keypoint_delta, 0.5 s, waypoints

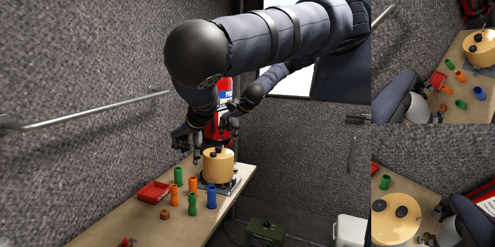R 173 358 1052, 0 100 0, -72 0 69, 24, tips 15 20 124, 15 74 125, 6 44 74, -10 40 66, -21 39 60. L 9 328 770, 0 100 0, 52 0 -86, 29, tips 15 -17 124, 15 -77 125, 6 -44 74, -10 -40 66, -21 -39 60. Base. Camera 1305, 0 27 96, 100 2 0

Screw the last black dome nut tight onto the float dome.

R537563549511500506490501493t500500500i500500500m500499500r500500500l500500499 L500501500503499496498499503t500500500i500500500m500500500r500500500l500500500 B500500500
